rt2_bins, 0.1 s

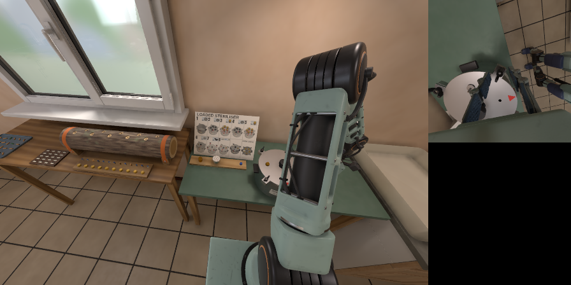R 391 -271 186, 0 0 -100, -100 6 0, 51. Base. Camera 1 144 798, 70 7 -71, 11 -99 0

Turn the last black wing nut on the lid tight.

0 128 128 128 129 128 174 162 128 128 128
